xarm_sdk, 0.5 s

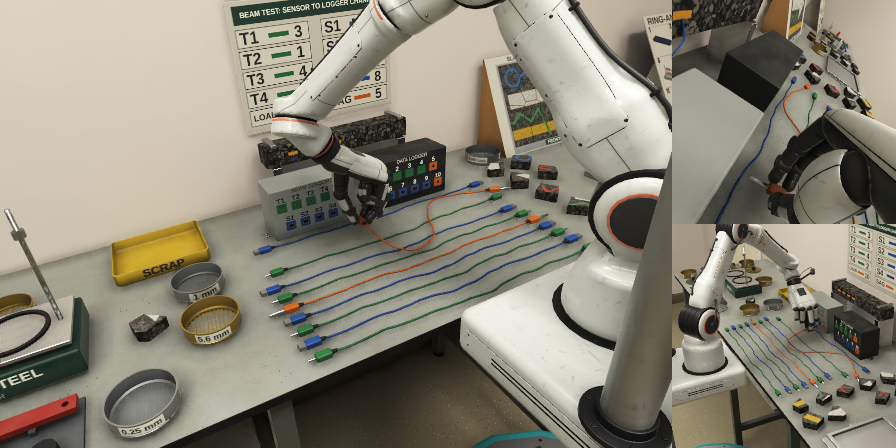R 578 141 49, 4 0 -100, -3 -100 0, 9, tips 21 52 176, 34 81 178, 9 83 177, -14 60 80, -31 60 73. Base. Camera -234 552 539, 80 -34 -49, -44 -90 -9
arm.set_servo_cartesian([578.1, 141.5, 49.2, 179.9, -2.5, -1.9])
arm.set_gripper_position(55)
arm.move_thumb(20.5, 51.6, 176.1)
arm.move_index(33.7, 80.8, 178.0)
arm.move_middle(8.7, 82.6, 177.1)
arm.move_ring(-14.4, 60.0, 79.7)
arm.move_little(-31.2, 59.6, 72.6)
base.move(0.0, 0.0, 0.0)

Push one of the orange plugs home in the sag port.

arm.set_servo_cartesian([601.5, 140.9, 47.5, 179.7, -1.7, -1.3])
arm.set_gripper_position(0)
arm.move_thumb(23.9, 79.6, 165.1)
arm.move_index(30.9, 66.6, 172.5)
arm.move_middle(7.9, 69.7, 171.4)
arm.move_ring(-14.7, 60.4, 79.2)
arm.move_little(-30.6, 59.5, 72.6)
